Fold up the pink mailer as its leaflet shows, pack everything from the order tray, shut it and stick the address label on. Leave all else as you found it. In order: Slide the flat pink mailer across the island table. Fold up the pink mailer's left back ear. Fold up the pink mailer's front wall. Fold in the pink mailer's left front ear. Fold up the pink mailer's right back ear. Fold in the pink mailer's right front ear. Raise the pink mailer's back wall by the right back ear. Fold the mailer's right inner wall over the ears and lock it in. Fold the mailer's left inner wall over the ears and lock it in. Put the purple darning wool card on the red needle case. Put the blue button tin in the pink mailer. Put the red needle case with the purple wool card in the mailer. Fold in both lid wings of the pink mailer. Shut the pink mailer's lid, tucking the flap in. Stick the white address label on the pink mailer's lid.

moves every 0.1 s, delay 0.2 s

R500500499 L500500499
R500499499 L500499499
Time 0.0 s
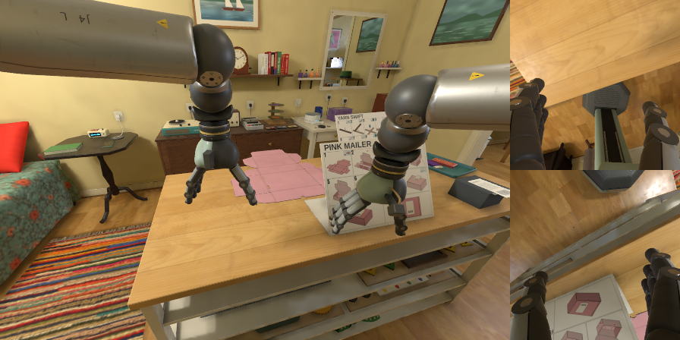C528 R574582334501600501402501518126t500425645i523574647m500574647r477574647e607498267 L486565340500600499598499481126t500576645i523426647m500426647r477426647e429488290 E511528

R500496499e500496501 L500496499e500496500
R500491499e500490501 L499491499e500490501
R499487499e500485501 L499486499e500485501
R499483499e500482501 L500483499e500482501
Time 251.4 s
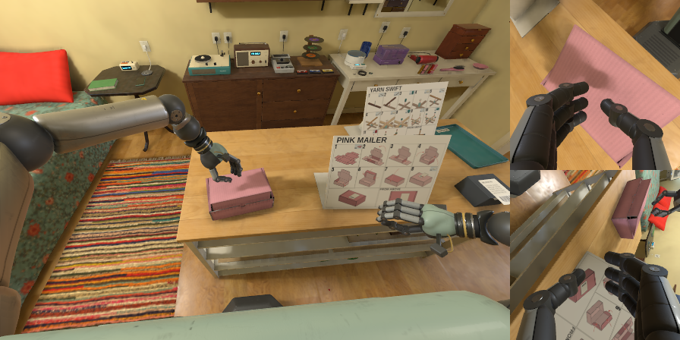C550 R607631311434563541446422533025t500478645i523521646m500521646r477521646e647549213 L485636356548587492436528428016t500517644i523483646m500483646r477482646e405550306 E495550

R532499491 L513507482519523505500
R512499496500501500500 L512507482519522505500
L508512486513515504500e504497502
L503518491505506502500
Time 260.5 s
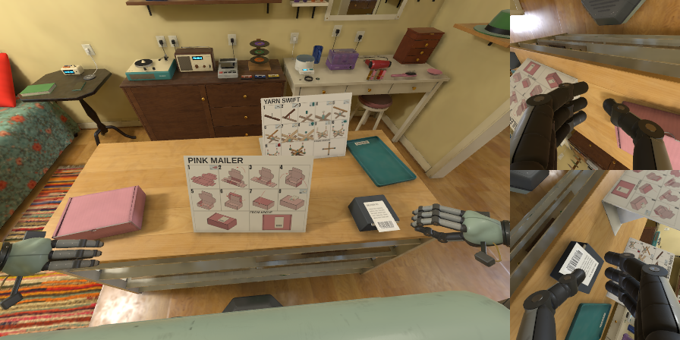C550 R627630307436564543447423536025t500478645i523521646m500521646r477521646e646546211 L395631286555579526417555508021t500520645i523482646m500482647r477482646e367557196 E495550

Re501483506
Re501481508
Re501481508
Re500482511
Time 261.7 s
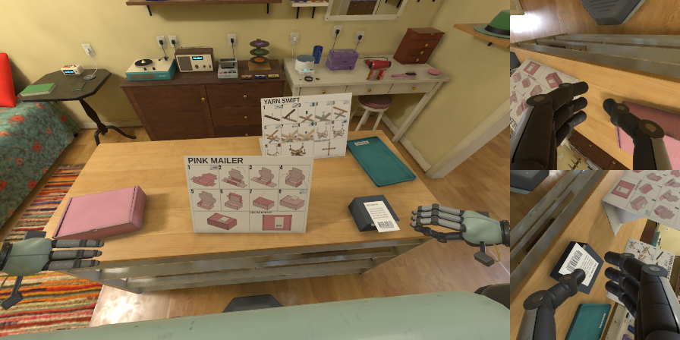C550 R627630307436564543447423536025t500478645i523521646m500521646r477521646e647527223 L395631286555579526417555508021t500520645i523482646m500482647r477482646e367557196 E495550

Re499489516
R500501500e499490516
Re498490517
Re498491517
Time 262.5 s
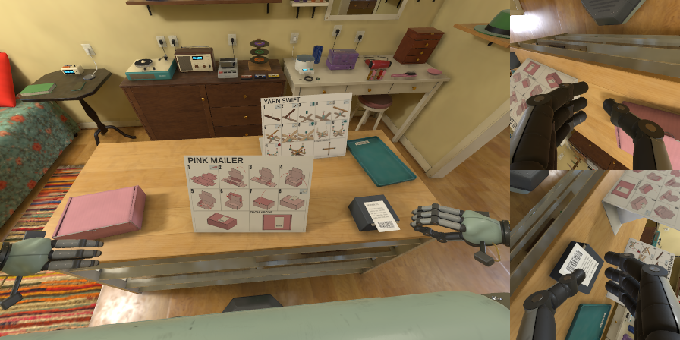C550 R627630307436564543447423536025t500478645i523521646m500521646r477521646e645517237 L395631286555579526417555508021t500520645i523482646m500482647r477482646e367557196 E495550

Re497495519
R499501500e497496520
Re497497519
Re496497521
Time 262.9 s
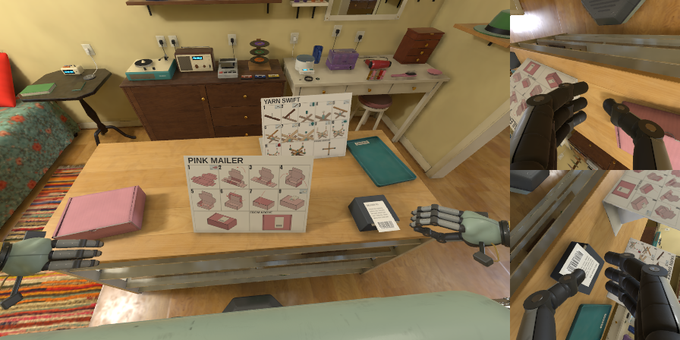C550 R627630307437564543447423536025t500478645i523521646m500521646r477521646e644515245 L395631286555579526417555508021t500520645i523482646m500482647r477482646e367557196 E495550

Re496499522
R500501499e496500522
Re496501521
Re495501521
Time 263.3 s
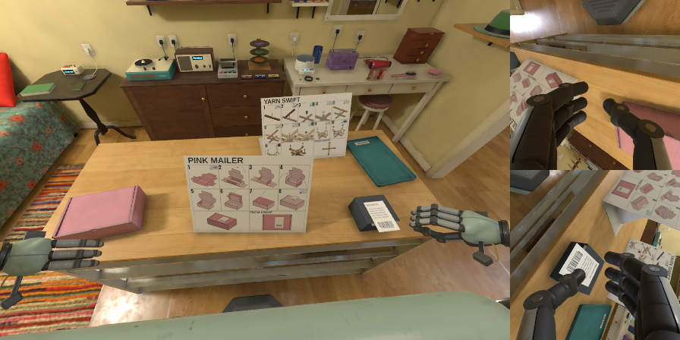C550 R627630307437564543447423536025t500478645i523521646m500521646r477521646e643514254 L395631286555579526417555508021t500520645i523482646m500482647r477482646e367557196 E495550

R500502500e495503522
Re495505523
R500503499501500501500e498509517
R505513497506501508500e515533492
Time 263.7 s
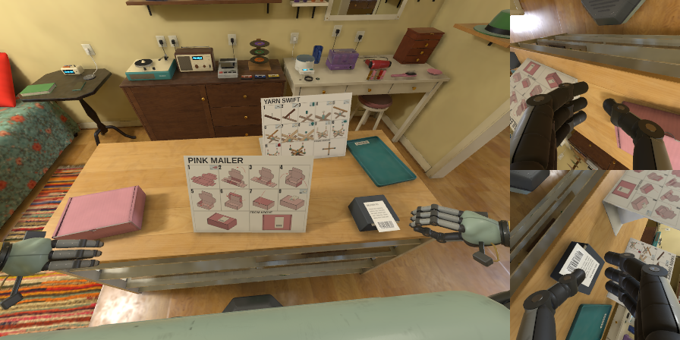C550 R627630307437564543447423536025t500478645i523521646m500521646r477521646e640514264 L395631286555579526417555508021t500520645i523482646m500482647r477482646e367557196 E495550

R509523495511503516500e530562465
R512529494514504519500
R512529495514503518500
R507525497512503515500
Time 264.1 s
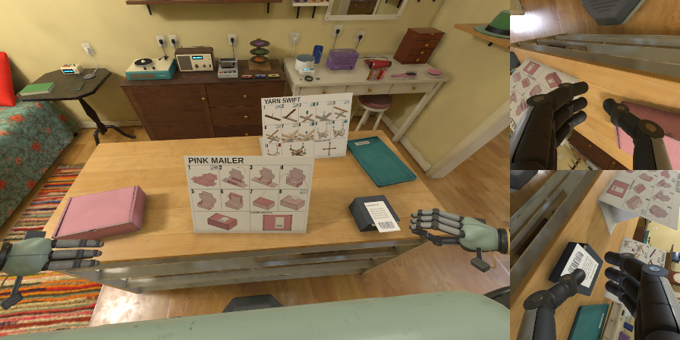C551 R629634306430553549457415530025t500478645i523521646m500521646r477521646e647529261 L395632286555579526417555508021t500520645i523482646m500482647r477482646e367557196 E495550

R502521499510503514500e494578466
R502520499509503513500e485579462
R499521500506503508500e484556470
R491521507503502503500t500501500r500499500e491528487
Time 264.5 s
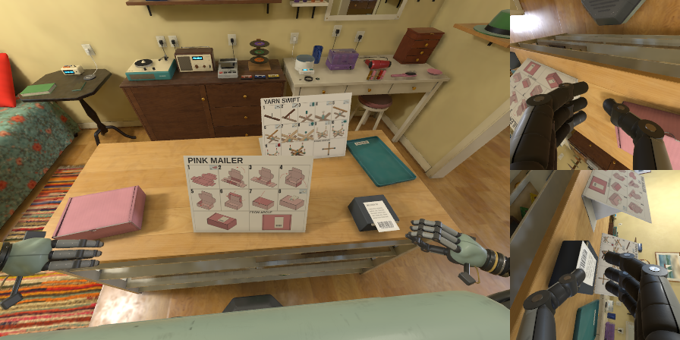C550 R631644306423523559481403514025t500478645i523521646m500521646r477521646e649566243 L395631286555579526417555508021t500520645i523482646m500482647r477482646e367557196 E495550

R484516514501500501500t500501500i500501500r500500501e498507499
R481512515t500505499i500498500m500498500r500498500e502496504
R482507514t500501500m500499500
R484504512t500502499i500499500r500498499
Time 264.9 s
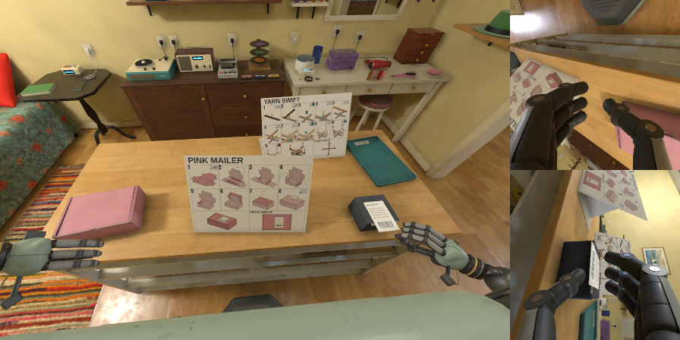C550 R628653308422514561489401509025t500478645i523522646m500521646r477521647e645581236 L395631286555579526417555508021t500520645i523482646m500482647r477482646e367557196 E495550

R490503507t500506498i500497499m500497499r500495498
Rt500501500i500499500m500499500r500498500
Rt500502501i500496501m500497501r500497501
Rt500502502i500497501m500497501r500497501
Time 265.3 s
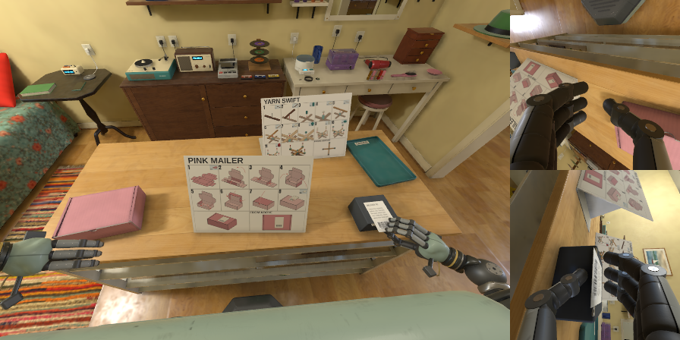C550 R621655313422514561489401509020t500481644i523520646m500520646r477518646e646579239 L395632286555579526417555508021t500520645i523482646m500482647r477482646e367557196 E495550

Ri500496500m500496500r500496500
Rt500504500i500495500m500495500r500495500
Rt500505500i500495500m500495500r500495500
Rt500505500i500495500m500495500r500495500
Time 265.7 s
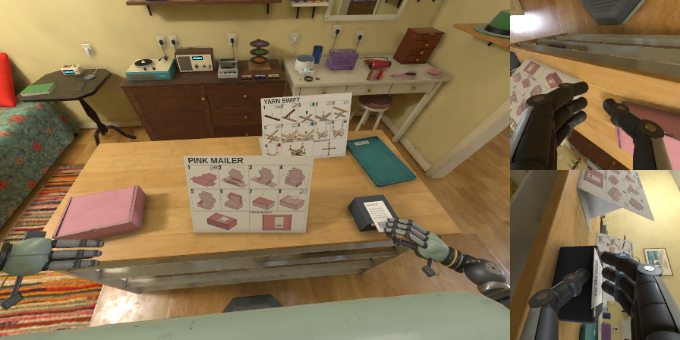C550 R621655314422514561489401509015t500484645i523516647m500516647r477515647e646578239 L395632286555579526417555508021t500520645i523482646m500482647r477482646e367557196 E495550

Rt500505500i500495500m500495500r500495500
Rt500505500i500495500m500495500r500495500
Rt500505500i500495500m500495500r500495500
Rt500504500i500495500m500495500r500499500
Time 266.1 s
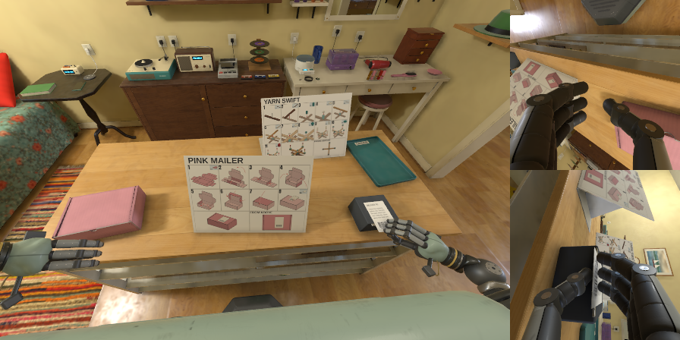C550 R621655313422514561489401509004t500489645i523511647m500511647r477509647e646578239 L395632286555579526417555508021t500520645i523482646m500482647r477482646e367557196 E495550

Rt500505498i500498499m500498499r500497499
Rt500510494i500496497m500495497r500494497
Rt500515491i500494496m500493495r500491495
Rt500514492m500492496
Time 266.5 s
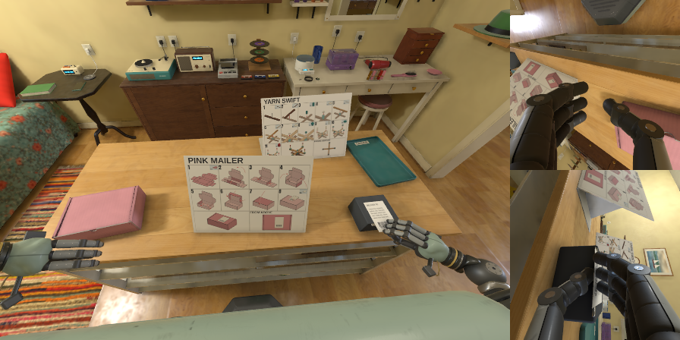C550 R621655313422514561489401509000t500491645i523507647m500508647r477508647e646578239 L395632286555579526417555508021t500520645i523482646m500482647r477482646e367557196 E495550

R500500500i500494498r500491496
R500495500496500500500t500514493m500491497
R500489500491500499500t500510496i500497500m500493498r500493498
R500479499490500498500t500509496m500494498r500496499
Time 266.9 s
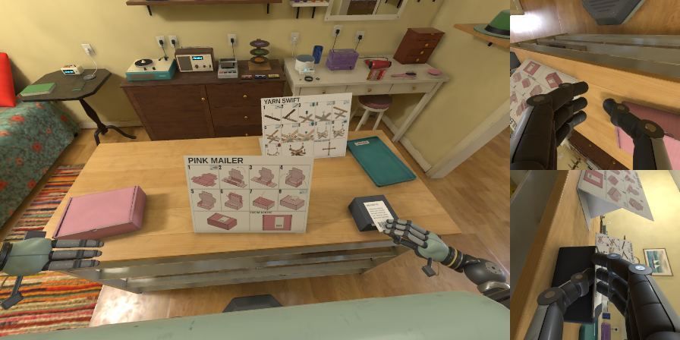C550 R621654314422514561489401509000t500493644i523505645m500507646r477506646e646578239 L395632286555579526417555508021t500520645i523482646m500482647r477482646e367557196 E495550

R500471498492500499500m500493497
R500467497494500499500
R500464498495500499500
R498464500495500500500i500501500m500492496
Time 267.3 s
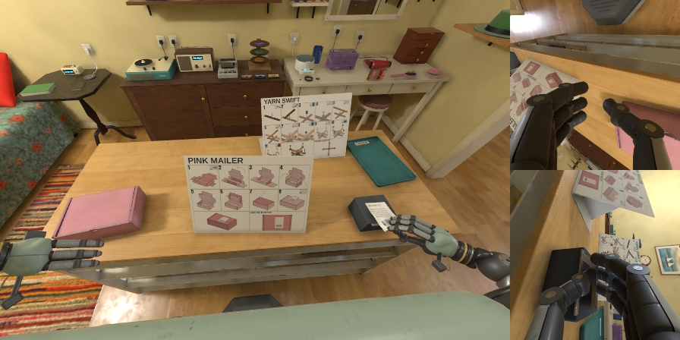C550 R621646313423523559488403522000t500494644i523503645m500508647r477503646e650561245 L395632286555579526417555508021t500520645i523482646m500482647r477482646e367557196 E495550

R496466501495500500500t500509496i500500499m500490496e495459519
R493465504497499500500t500510495i500499500r500497499e493460514
R490463509498498500500t500511495m500489496r500496499e493462506
R484463514500497501500m500489495r500496498e493464498
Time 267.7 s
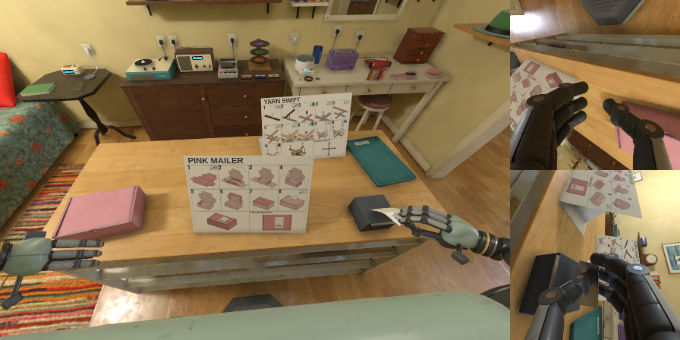C550 R621630313423529557486406530000t500495644i523503645m500508647r477503646e649541256 L395631286555579526417555508021t500520645i523482646m500482647r477482646e367557196 E495550

R479461519502496501500t500511494i500498499m500488495r500495498e493467495
R477463522502496500500t500512494m500487495
R477462524502496500500m500487494
R476463523502496501500
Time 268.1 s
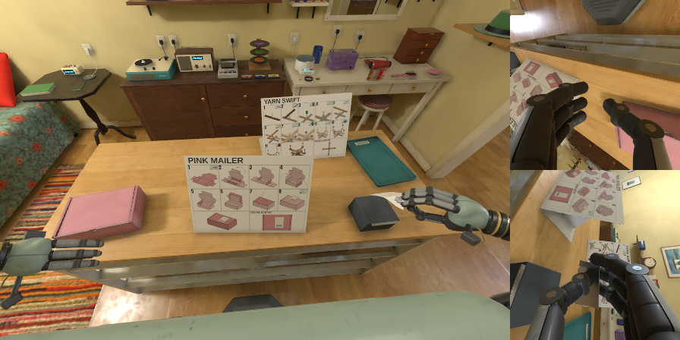C550 R614613319421529554486406530000t500495644i523503645m500508647r477503646e646525257 L395631286555579526417555508021t500520645i523482646m500482647r477482646e367557196 E495550

R476464523502497501500m500486494
R475466523502497500500
R473469523502496500500e489481506
R469473525e489484508
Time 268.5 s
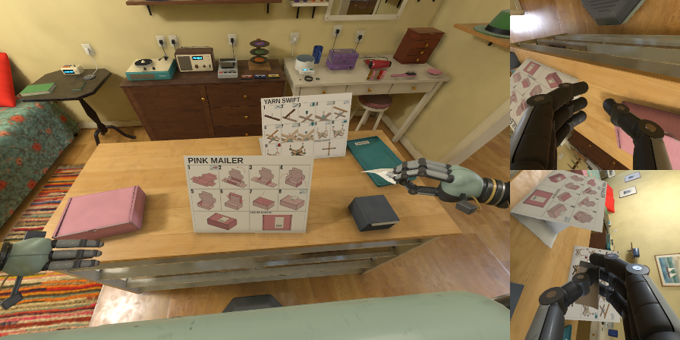C550 R602595331418527551485405526000t500495644i523502645m500508647r477503646e640510259 L395631286555579526417555508021t500520645i523482646m500482647r477482646e367557196 E495550

R467478525e489486508
R464482525501500500500e490489510
R461486525e491493513
R459489525e491495515
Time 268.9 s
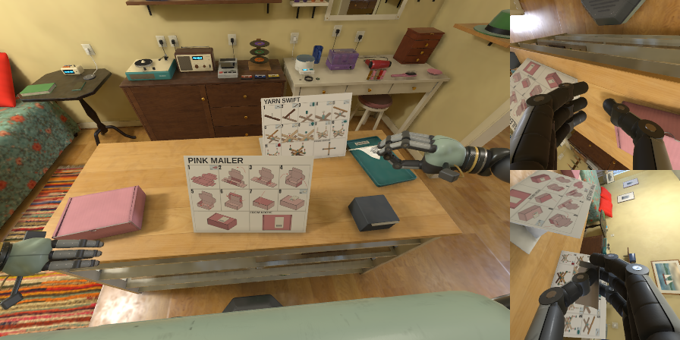C550 R588583342416526548484404524000t500495644i523502645m500508647r477503646e635504263 L395631286555579526417555508021t500520645i523482646m500482647r477482646e367557196 E495550

R459490525e491497517
R473494517e494498512
R490498506
hold
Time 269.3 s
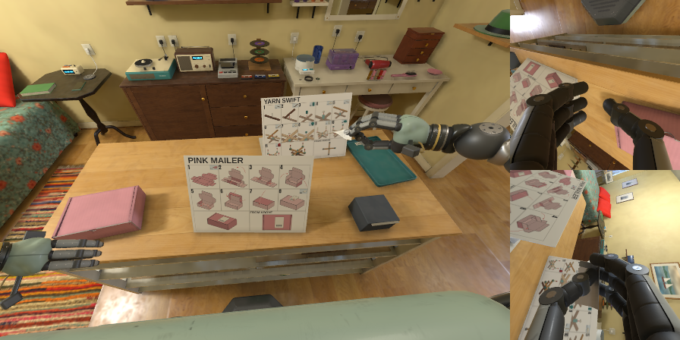C550 R572578352416526548484404524000t500495644i523502645m500508647r477503646e632502268 L395631286555579526417555508021t500520645i523482646m500482647r477482646e367557196 E495550

R502501498i500499500m500485493
hold
hold
hold
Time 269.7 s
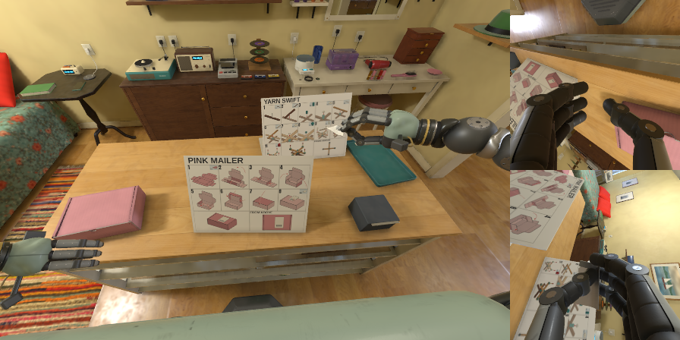C550 R570578354416526548484404524000t500495644i523502645m500508647r477503646e631502269 L395631286555579526417555508021t500520645i523482646m500482647r477482646e367557196 E495550

R501501499
hold
hold
hold
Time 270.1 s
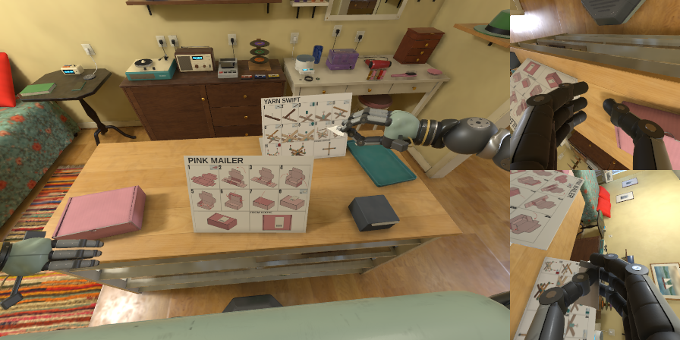C550 R570578354417526548484404524000t500495644i523502645m500508647r477503646e632502269 L395631286555579526417555508021t500520645i523482646m500482647r477482646e367557196 E495550

B500504500
B499512500
B497523499
B496533499
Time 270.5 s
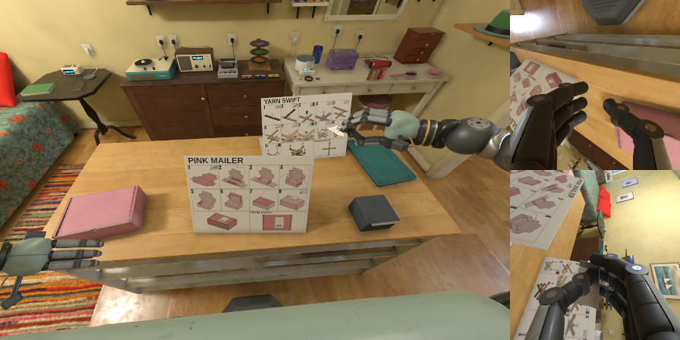C550 R570578354416526548484404524000t500495644i523502645m500508647r477503646e631502269 L395631286555579526417555508021t500520645i523482646m500482647r477482646e366557196 E495550

Ri500500501m500484492 B496542499
B495548500
B494555499
B494559499
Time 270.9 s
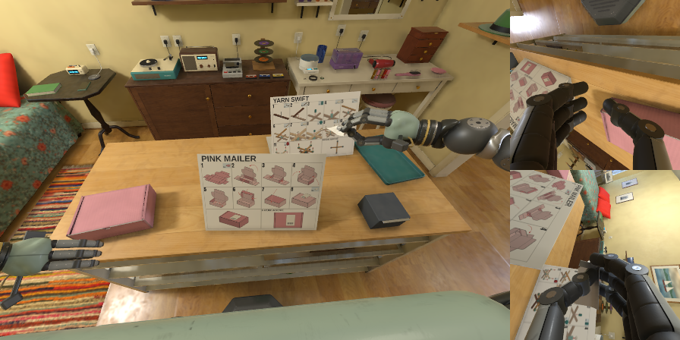C550 R570578354416526548484404524000t500495644i523503645m500508647r477503646e631502269 L395631286555579526417555508021t500520645i523482646m500482647r477482646e366557196 E495550

B494562499
B493565499
B493566498
B493566499
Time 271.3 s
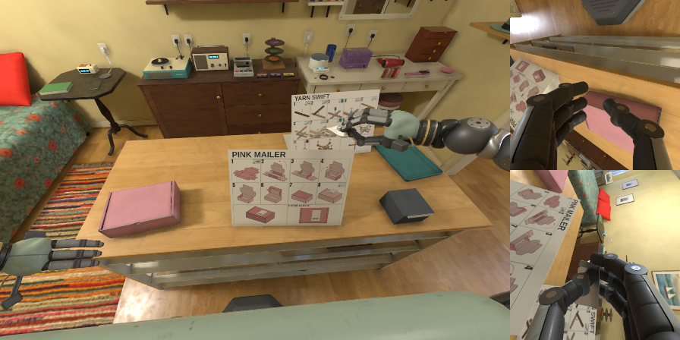C550 R570578354416526548484404524000t500495644i523503646m500508647r477503646e628502269 L395631286555579526417555508021t500520645i523482646m500482647r477482646e363557195 E495550

Ri500499499r500497499 B492562498
B493558499
B494551499
B495544500
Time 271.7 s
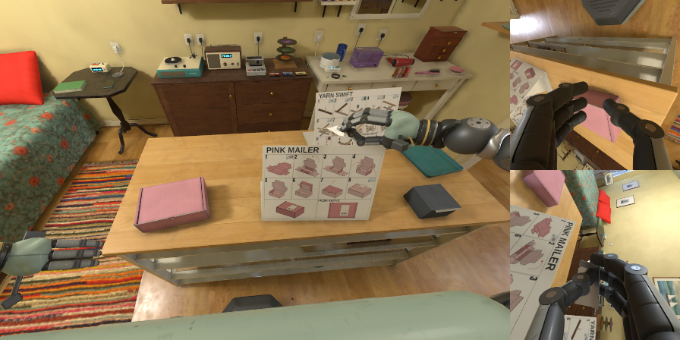C550 R570578354417526548484404524000t500495644i523503646m500508647r477503646e632502269 L395632286555579526417556508021t500520645i523482646m500482647r477482646e367557196 E495550

B497537500
B498528500
B498519499
B499509499
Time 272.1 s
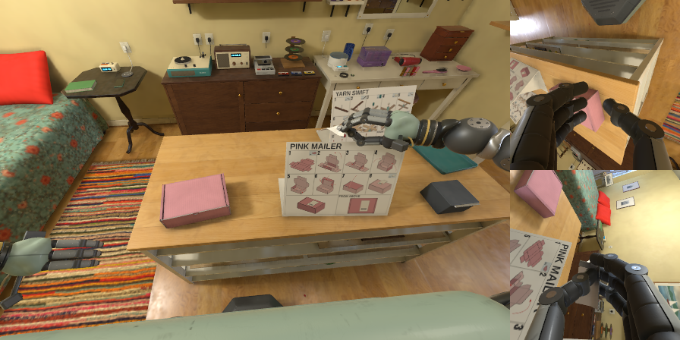C550 R570578354417526549484404524000t500495644i523502646m500508647r477503646e632502270 L395632286556579526417556508021t500520645i523482646m500482647r477482646e368557196 E495550

hold
hold
hold
hold
